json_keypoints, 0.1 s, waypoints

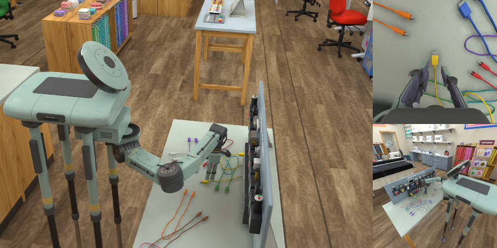R 621 62 54, -9 -2 -100, -24 97 0, 29. Base. Camera 672 -1475 1259, -10 85 -52, 99 13 3
{"arm": {"points": [632.5, 64.8, 173.7, 627.2, 38.4, 54.2, 615.4, 86.0, 54.3]}, "base": [0.0, 0.0, 0.000]}

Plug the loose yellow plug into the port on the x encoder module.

{"arm": {"points": [623.0, 62.8, 139.5, 624.0, 37.4, 19.6, 612.2, 85.0, 19.5]}, "base": [0.6, 0.2, -0.001]}
